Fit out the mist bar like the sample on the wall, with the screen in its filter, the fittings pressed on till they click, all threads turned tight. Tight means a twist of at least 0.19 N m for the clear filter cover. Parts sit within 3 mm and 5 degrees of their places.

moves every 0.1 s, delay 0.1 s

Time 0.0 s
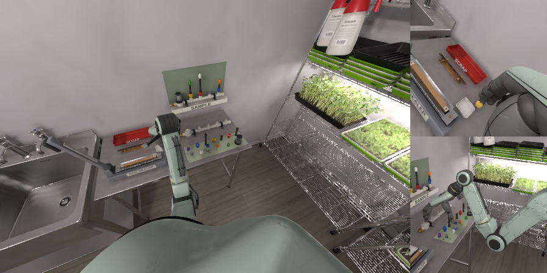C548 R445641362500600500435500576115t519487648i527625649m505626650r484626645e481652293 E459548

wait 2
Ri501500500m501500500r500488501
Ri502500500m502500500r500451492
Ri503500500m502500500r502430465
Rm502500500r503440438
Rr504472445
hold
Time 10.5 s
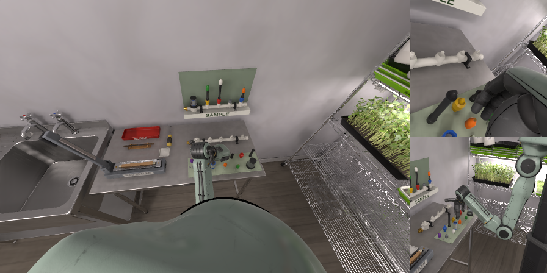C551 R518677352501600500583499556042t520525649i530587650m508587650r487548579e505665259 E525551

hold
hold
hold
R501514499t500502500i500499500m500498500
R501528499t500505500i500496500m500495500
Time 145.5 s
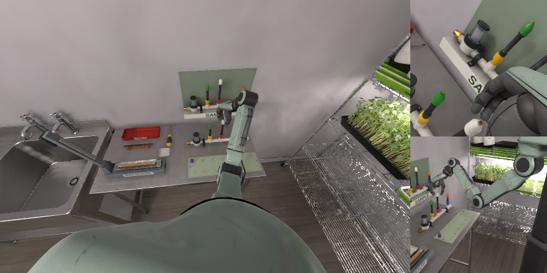C551 R532648404500600500455500589040t519526648i531586650m508586650r486549578e528639310 E525551

R502471486508500501500
R504477469509500501500r500500501
R504487457509500501500
R505495452509500501500
R505500451508500501500
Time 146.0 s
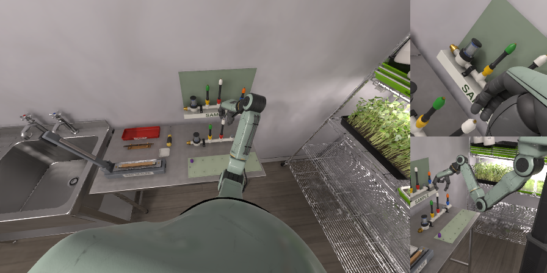C551 R533637393499599515455486588040t519526648i531585650m508586650r486548580e530645302 E525551

R505502450508499501500
R505502454508499501500
R504502462508500502500
R502502475506500502500
R501501489
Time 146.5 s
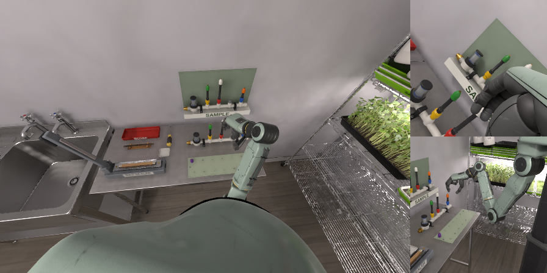C551 R535637369497595533456470584040t519526648i531585650m508586650r486548580e528658280 E525551

hold
hold
hold
hold
hold
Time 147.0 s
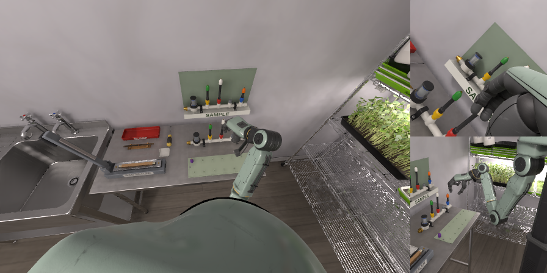C551 R535637366496594534456468584040t519526648i531585650m508586650r486548580e527659276 E525551

hold
R501501500
hold
hold
hold
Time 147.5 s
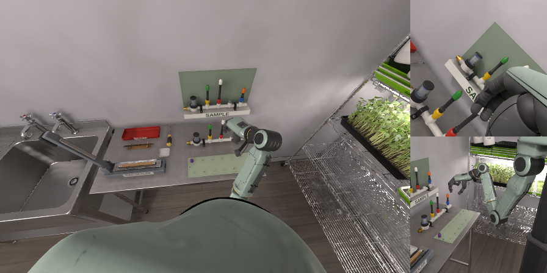C551 R536637366496594534456468584040t519526648i531585650m508586650r486548580e527659276 E525551

hold
hold
hold
hold
hold
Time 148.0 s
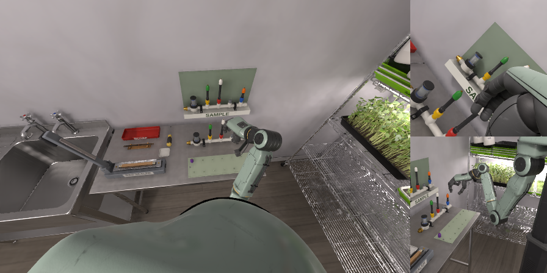C551 R536637366496594534456468584040t519526648i531585650m508586650r486548580e527659277 E525551

hold
hold
hold
hold
hold
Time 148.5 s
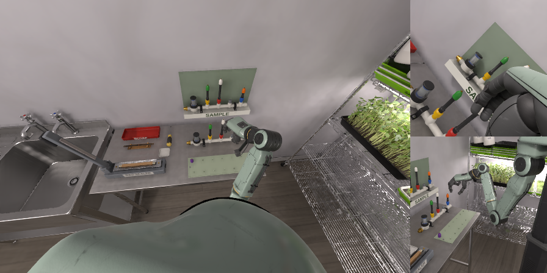C551 R536637366496594534456468584040t519526648i531585650m508586650r486548580e527659277 E525551

done
